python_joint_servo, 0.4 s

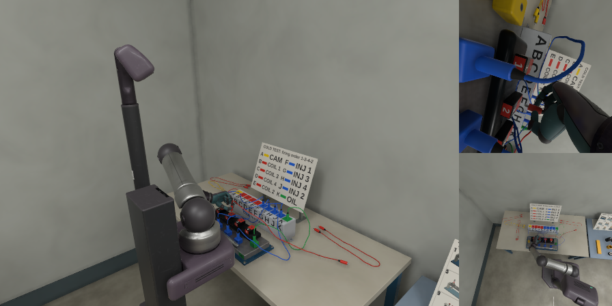R joints -78 70 -21 83 112 -57 -109, 471 341 126, 45 -79 -42, 87 49 0, 2, tips 18 34 106, 19 57 108, 6 46 62, -10 44 55, -22 42 50. Torso joints 806. Base. Camera -348 -735 903, 57 76 -32, 79 -61 -4
arm.servo_j([-1.359, 1.227, -0.366, 1.454, 1.954, -0.989, -1.898])
arm.gripper.move(0.002)
arm.move_thumb(0.018, 0.034, 0.106)
arm.move_index(0.019, 0.057, 0.108)
arm.move_middle(0.006, 0.046, 0.062)
arm.move_ring(-0.010, 0.044, 0.055)
arm.move_little(-0.022, 0.042, 0.050)
torso.move(0.806)
base.move(0.000, 0.000, 0.000)

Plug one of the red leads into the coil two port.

arm.servo_j([-1.368, 1.269, -0.374, 1.434, 1.962, -0.986, -1.874])
arm.gripper.move(0.000)
arm.move_thumb(0.019, 0.042, 0.102)
arm.move_index(0.020, 0.048, 0.103)
arm.move_little(-0.021, 0.042, 0.050)
